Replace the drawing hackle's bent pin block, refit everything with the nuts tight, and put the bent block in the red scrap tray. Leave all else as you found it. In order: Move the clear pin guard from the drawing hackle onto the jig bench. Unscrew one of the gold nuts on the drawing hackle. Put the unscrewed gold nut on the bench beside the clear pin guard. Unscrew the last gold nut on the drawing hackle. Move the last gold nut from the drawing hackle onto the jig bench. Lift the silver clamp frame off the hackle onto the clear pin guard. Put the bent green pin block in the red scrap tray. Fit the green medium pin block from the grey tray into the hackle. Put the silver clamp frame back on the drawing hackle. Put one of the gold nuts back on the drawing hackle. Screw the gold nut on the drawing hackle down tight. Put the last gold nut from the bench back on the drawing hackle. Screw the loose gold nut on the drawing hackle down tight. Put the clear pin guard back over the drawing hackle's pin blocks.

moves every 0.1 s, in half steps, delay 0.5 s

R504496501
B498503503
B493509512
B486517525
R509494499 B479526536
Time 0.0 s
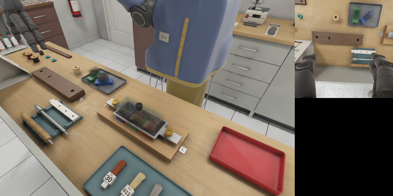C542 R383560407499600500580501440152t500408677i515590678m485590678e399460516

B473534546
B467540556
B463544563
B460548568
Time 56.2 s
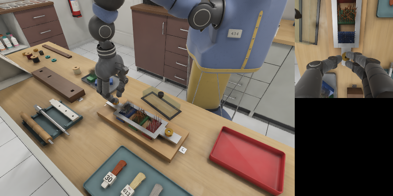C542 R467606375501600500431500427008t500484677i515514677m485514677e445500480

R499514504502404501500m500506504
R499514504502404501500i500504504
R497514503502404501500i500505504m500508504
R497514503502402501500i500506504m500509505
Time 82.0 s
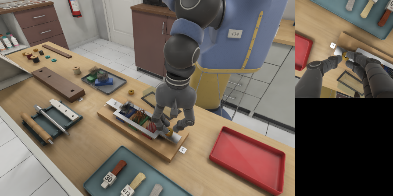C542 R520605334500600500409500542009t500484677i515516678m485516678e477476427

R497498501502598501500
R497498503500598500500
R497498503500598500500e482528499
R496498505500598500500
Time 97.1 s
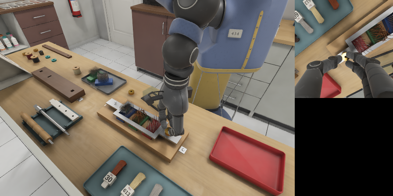C542 R518605333500600500503500600009t500484677i515516678m485515679e470484427

R500498506502596501500e484524497
R502498507502596501500
R500498506502596501500
R502498507499596502500e485524502
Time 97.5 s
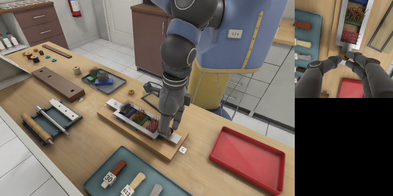C542 R518605334500600500562500578009t500484677i515516678m485515679e467488427

R504496508499594502500
R504496508500592500500
R505498506500592500500e490520497
R505498506500592500500
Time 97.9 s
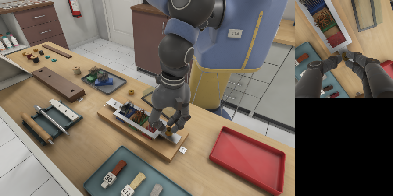C542 R517605335500600500599500517009t500484677i515516678m485515679e465492427

R505498506502592501500
R507496504500590500500e493518496
R508496502500586500500e489524496
R505498504500586500500e487532494
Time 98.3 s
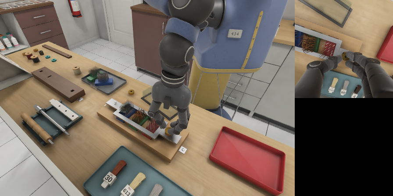C542 R517604336500600500585500448009t500484677i515516678m485515679e462495428

R506498502500590500500
R508500502500588500500e494520494
R506508502500556500500e494518492
R504520501500516500500e494518494
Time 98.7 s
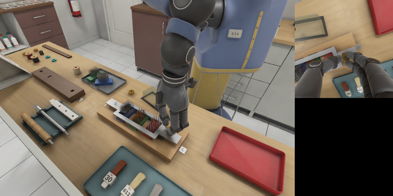C542 R518605336500600500525500403009t500484677i515516678m485515679e461498427

R499518502500468500500e497510497
R498516506500428500500e498506499
R498516506503408499500e500502500
R497516503503404499500e503500499
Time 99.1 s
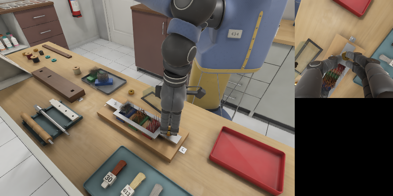C542 R519605336500600500470500405009t500484677i515516678m485515679e460502426

R497516503502404501500m500503502e503498497
R497514503502404501500i500502502e504498495
R497514503504404501500m500505503e504498493
R497514503501406503500i500503503m500506503
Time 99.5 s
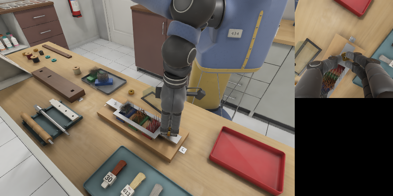C542 R518606336500600499501499400007t500484677i515514677m485513677e460502427

R497514501501406503500
R497514501501404503500m500507503e509494492
R498514499501402503500m500508504e507496492
R498516499501402503500i500503504e509492490
